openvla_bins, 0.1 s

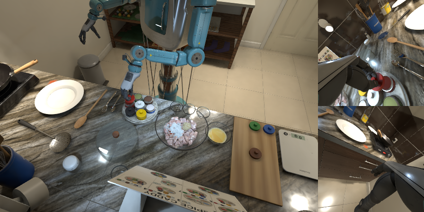R -478 -469 1277, 1 63 78, -79 48 -38, 96, tips 15 -12 123, 21 106 124, 4 106 125. L -152 -53 931, 1 63 77, 42 -70 57, 6, tips 15 -35 125, 24 -56 125, 7 -58 126. Base. Camera 796, -1 -63 -78

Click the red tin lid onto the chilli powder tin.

128 128 128 128 128 128 255 128 128 128 128 128 128 128 128 128 126 128 130 128 129 128 0 128 128 128 128 128 128 128 129 127 128 128 128
